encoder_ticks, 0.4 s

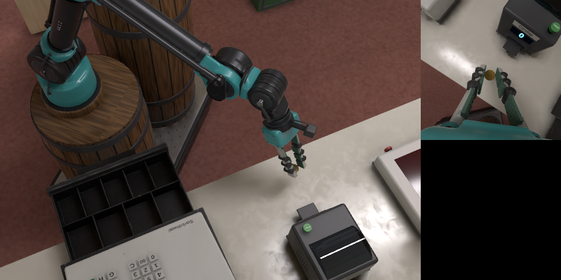R joints -85 25 116 -9 63 -160, 305 719 94, 17 44 -88, 93 -37 -1, 25. Camera 881 722 1226, -44 -18 -88, -37 93 -1
1075,2338,3364,1949,2766,223,25

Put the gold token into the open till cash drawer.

1140,2245,3369,1954,2775,214,22
